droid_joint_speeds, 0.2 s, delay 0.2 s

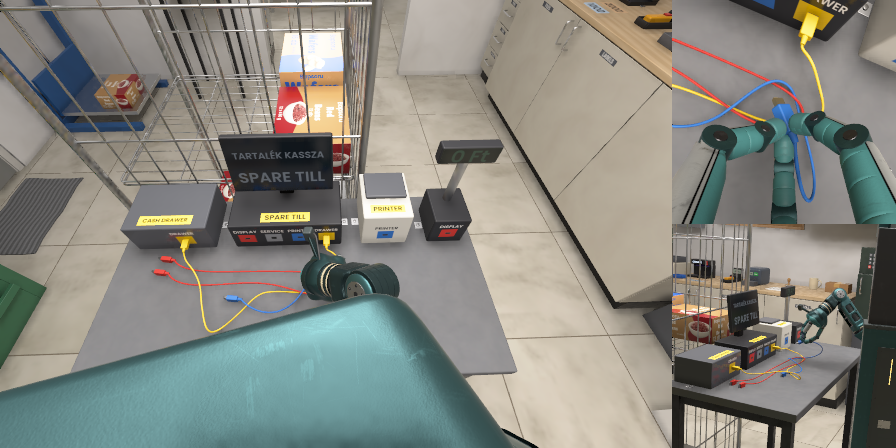R joints -73 1 137 43 -101 109, 109 362 107, 10 46 -88, 92 -37 -8, 5, tips 0 -7 151, 12 7 153, -11 6 154. Torso joints 639. Base. Head 74 54. Camera 50 70 724, 16 56 -81, 96 -27 0

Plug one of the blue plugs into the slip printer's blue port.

[0.05, -0.24, -0.21, -0.53, 0.77, -0.48, 1.00, 0.000, 0.005, 0.000, 0.000, -0.005, -0.005, 0.000, 0.000, 0.000, 0.000, 0.000, 0.000, 0.00, 0.00, 0.00]
